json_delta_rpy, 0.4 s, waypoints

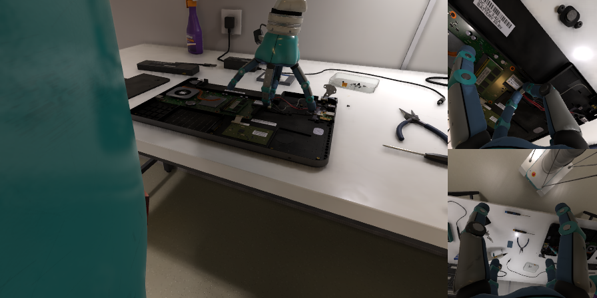R 418 22 316, 0 0 -100, 0 100 0, 126, tips 0 -73 123, 72 0 123, 0 72 123, -72 0 123. L 429 423 22, -8 3 -100, 82 57 -5, 7, tips 0 10 123, 88 0 114, 0 -10 123, -88 0 115. Camera 122 76 210, 41 71 -57, 87 -50 0

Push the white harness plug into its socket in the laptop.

{"right": {"position": {"x": 0.0, "y": 0.1, "z": 0.0}, "rotation": {"roll": 0.0, "pitch": -0.1, "yaw": 0.0}}, "left": {"position": {"x": -1.2, "y": 1.3, "z": -1.0}, "grip": 0.00, "thumb": {"thumb_x": 0.0, "thumb_y": -3.4, "thumb_z": -1.0}, "index": {"index_x": 0.1, "index_y": 0.0, "index_z": -0.1}, "middle": {"middle_x": 0.0, "middle_y": 4.5, "middle_z": -1.9}, "ring": {"ring_x": 0.3, "ring_y": 0.0, "ring_z": 0.2}}}
